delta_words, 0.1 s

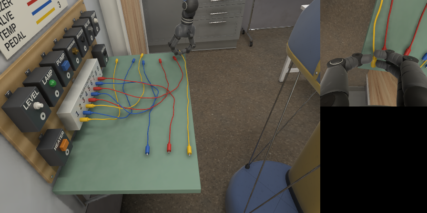R 61 582 1064, -20 98 6, -95 -18 -24, 4, tips 0 -14 158, 15 9 158, -15 16 161. Base. Camera 1410, -6 67 74, 100 9 0

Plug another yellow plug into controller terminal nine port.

R left 1 near 1 tipaway 0 close 4t500511493i500494497m500487494 B500500500
